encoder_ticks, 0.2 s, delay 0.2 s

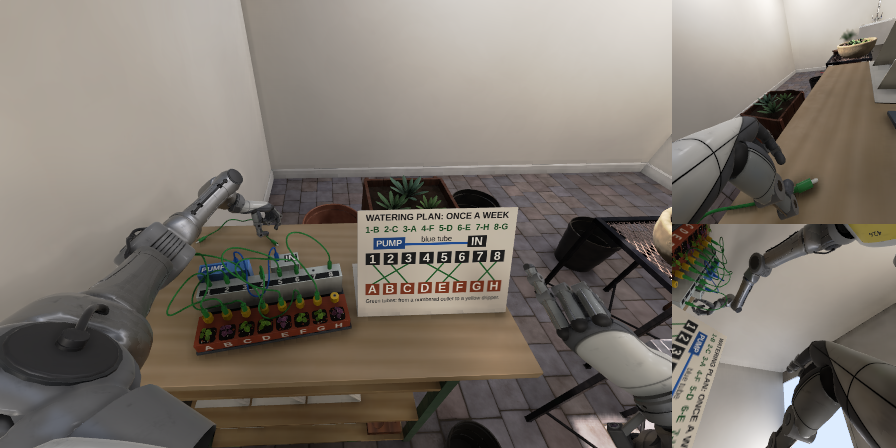R joints -6 37 -11 126 -54 22 31, 505 -179 354, 95 30 -2, -25 84 48, 74, tips 9 -10 133, 16 112 134, 7 47 80, -11 43 71. L joints 37 47 -13 44 89 -64 -38, 683 532 40, -9 -33 -94, -95 31 -2, 12, tips 16 -31 123, 18 -71 124, 7 -47 80, -11 -43 72. Torso joints 810. Base. Head 24 42. Camera 132 35 715, 68 30 -67, 41 -91 0
1977,2467,1927,3481,1435,2301,2401,74,9,-10,133,16,112,134,7,47,80,-11,43,71,2465,2587,1896,2546,3055,1315,1615,12,16,-31,123,18,-71,124,7,-47,80,-11,-43,72,810,0,0,2048,2322,2525

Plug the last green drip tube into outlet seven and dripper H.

1978,2467,1927,3480,1435,2301,2401,74,8,-10,133,16,112,134,7,47,79,-11,43,71,2414,2572,1900,2591,3045,1350,1628,12,16,-30,122,18,-71,124,7,-48,80,-11,-43,71,809,0,0,2048,2321,2525
